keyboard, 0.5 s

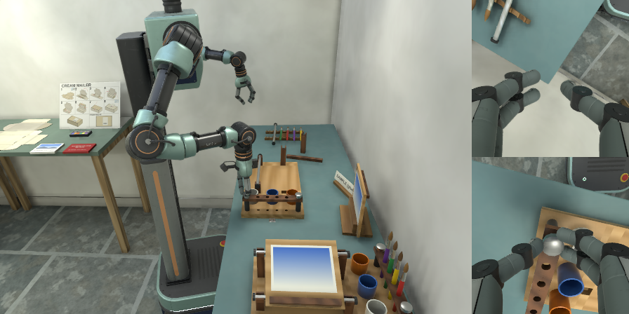R -5 665 942, 0 100 0, -17 0 98, 15, tips 0 -16 144, 12 15 145, -12 18 146. L 25 574 1699, 14 99 6, -92 15 -36, 22, tips 0 20 146, 12 -19 147, -12 -19 146. Base. Camera 767, -3 48 88, 100 6 0

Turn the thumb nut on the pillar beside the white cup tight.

R> a2 w1 e60 x15 thumb 0 -5 3 index 0 3 2 middle 0 4 2 L> x1
